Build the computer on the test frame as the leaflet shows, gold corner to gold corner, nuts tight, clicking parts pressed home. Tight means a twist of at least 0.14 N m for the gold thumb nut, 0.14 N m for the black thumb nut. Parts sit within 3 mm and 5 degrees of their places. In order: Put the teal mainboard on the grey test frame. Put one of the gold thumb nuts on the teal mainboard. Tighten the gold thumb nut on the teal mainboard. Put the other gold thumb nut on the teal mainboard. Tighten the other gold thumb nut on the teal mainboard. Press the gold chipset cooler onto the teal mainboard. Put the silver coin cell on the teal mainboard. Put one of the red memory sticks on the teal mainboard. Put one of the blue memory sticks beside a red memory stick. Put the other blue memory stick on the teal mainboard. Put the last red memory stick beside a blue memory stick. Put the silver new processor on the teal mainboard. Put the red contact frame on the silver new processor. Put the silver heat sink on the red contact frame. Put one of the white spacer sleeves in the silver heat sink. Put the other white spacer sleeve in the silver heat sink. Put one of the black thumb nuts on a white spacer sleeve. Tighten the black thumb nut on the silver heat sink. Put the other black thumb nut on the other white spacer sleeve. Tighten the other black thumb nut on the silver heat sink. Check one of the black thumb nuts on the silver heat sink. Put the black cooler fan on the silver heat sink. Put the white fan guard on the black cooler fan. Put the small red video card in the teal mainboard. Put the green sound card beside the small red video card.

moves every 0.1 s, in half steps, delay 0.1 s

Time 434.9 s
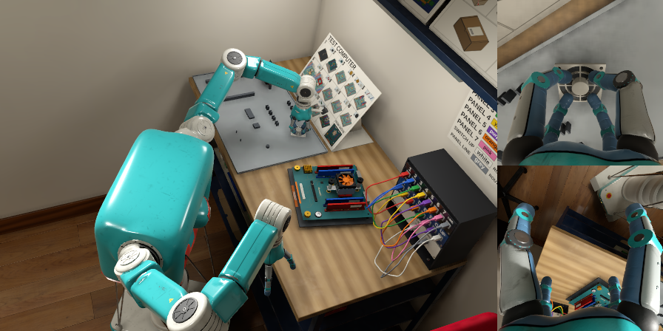C547 R526768412500600500495500600126t500427623i572500623m500572623r428500623e487723351 L569823604500600500563500422032t500523623i523500623m500478623r477500623e499753610

Li495500500m500505500r505500500
Lt500496500i495500500m500505500r505500500
Lt500496500i495500500m500506500r505500500
Lt500496500i495500500m500506500r505500500
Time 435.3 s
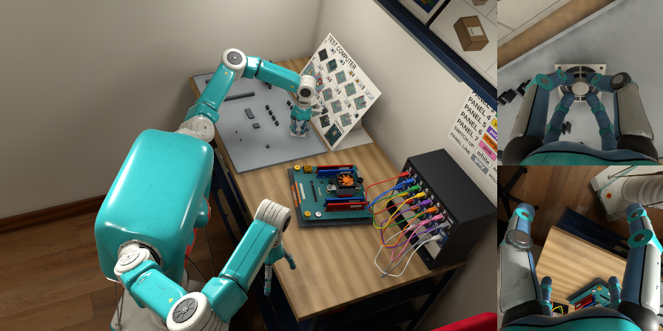C547 R526768412500600500495500600126t500427623i572500623m500572623r428500623e487723351 L569823604500600500563501422025t500519623i518500623m500481623r481500623e499753610

Lt500496501i494500500m500506500r505500500
Lt500499500i496500499m500506499r501500499
Lt500497498i494500497m500506497r506500497
Lt500491495i486500493m500514493r514500493
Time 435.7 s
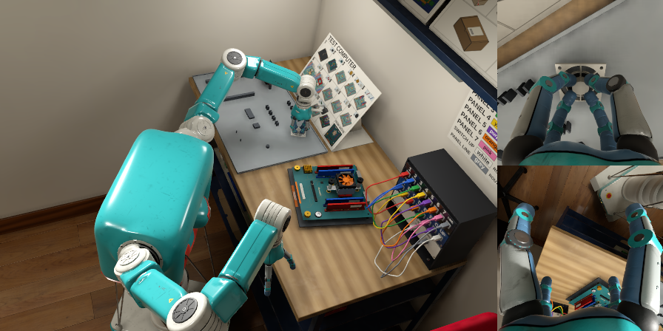C547 R526768412500600500495500600126t500427623i572500623m500572623r428500623e487723351 L569823604500600500563501422019t500517624i515500624m500484624r483500624e499753610

Lt500485492i479500487m500521487r522500488
Lt500485491i477500486m500523486r524500486
hold
Lt500486492
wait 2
L499478499
L500454497
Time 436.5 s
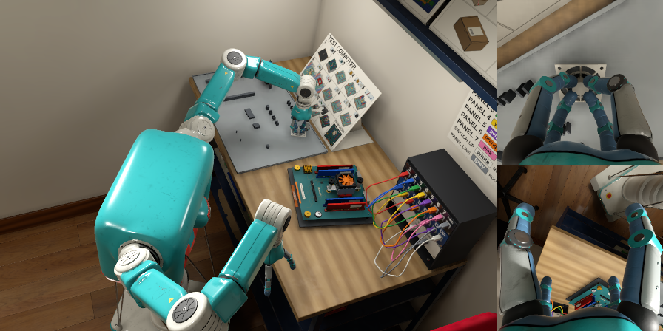C547 R526768412500600500495500600126t500427623i572500623m500572623r428500623e487723351 L569823604499600500563500422015t500515622i514500623m500486623r485500623e499753610

L504438490500498500500
L508434477
L519448446500496500500
L531464418500494500500e541506484
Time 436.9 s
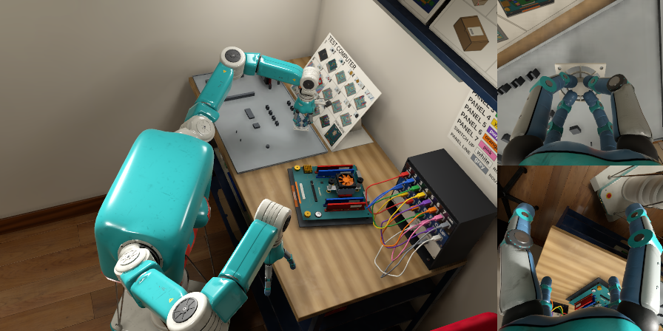C547 R526768412500600500495500600126t500427623i572500623m500572623r428500623e487723351 L570810600500600500564500423015t500515622i514500623m500486623r485500623e499750609

L538474405500494500500
L542476401500494500500
L540480399500492500500
L540478399500492500500
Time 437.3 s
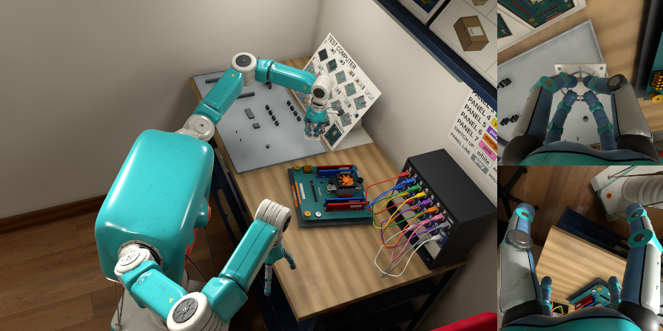C547 R526768412500600500495500600126t500427623i572500623m500572623r428500623e487723351 L579805579500600501567501426015t500515622i514500623m500486623r485500623e510753605

L539478398500494500500
L538480399500494500500
L538480399499492499500
L539478401499492499500
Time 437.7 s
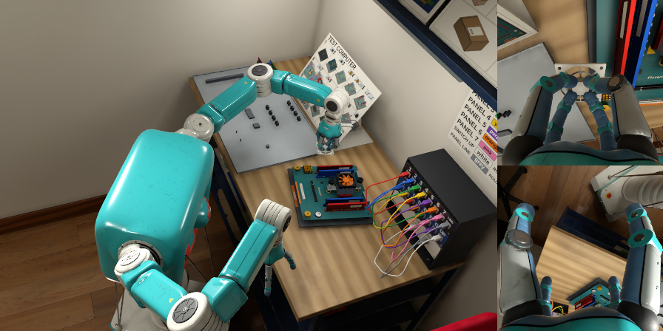C547 R526768412500600500495500600126t500427623i572500623m500572623r428500623e487723351 L588801557499600501571501430015t500515622i514500623m500486623r485500623e525756594

L539478401500494500500
L539480401500494500500e553492420
L536480406500494500500
L532482414500494497500
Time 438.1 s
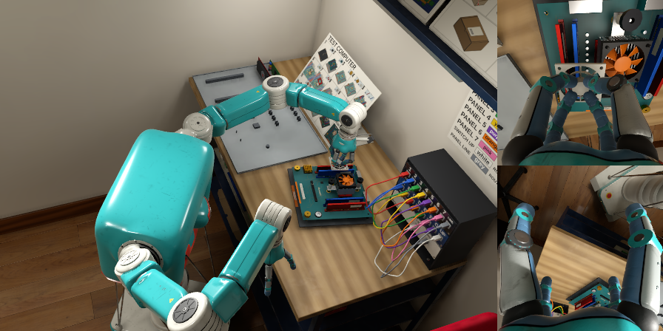C547 R527768412500600500495500600126t500427623i572500623m500572623r428500623e487723351 L598797535499600501575501434015t500515622i514500623m500486623r485500623e538756578

L522498438
L513512465500498500500
L506510486500498500500
hold
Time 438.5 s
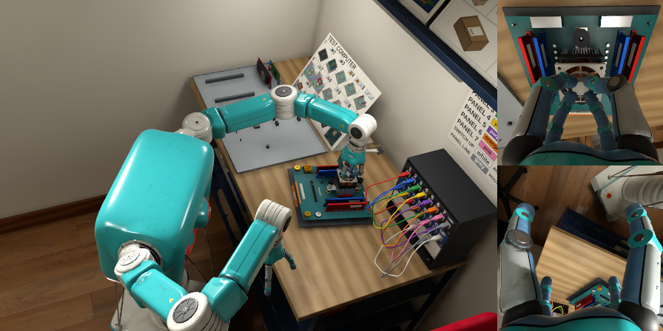C547 R527768412500600500495500600126t500427623i572500623m500572623r428500623e487723351 L602798523500600501577501436015t500515622i514500623m500486623r485500623e545756565

hold
hold
hold
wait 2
L496496501
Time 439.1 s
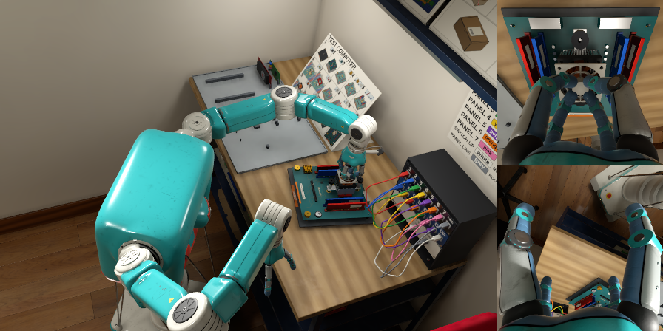C547 R527768412500600500495500600126t500427623i572500623m500572623r428500623e487723351 L603798523500600501577501436015t500515622i514500623m500486623r485500623e545756565

hold
hold
hold
L500504500499500499500
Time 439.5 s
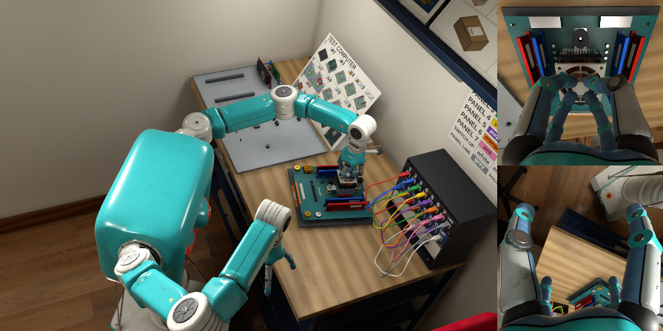C547 R527768412500600500495500600126t500427623i572500623m500572623r428500623e487723351 L602798523500600501577501436015t500515622i514500623m500486623r485500623e545756565

L501512501496500499500
L500516503
L499514501
hold
